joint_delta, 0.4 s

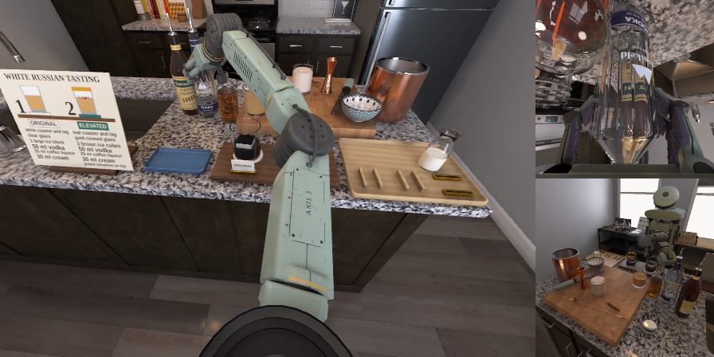R joints 10 99 -69 51 87 -59 -4, 993 306 163, 56 57 -60, -71 70 0, 80. Torso joints 609. Base. Head 5 45. Camera 238 7 427, 70 6 -71, 9 -100 0

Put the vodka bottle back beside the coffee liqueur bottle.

R494491501483495508486488 B500500500
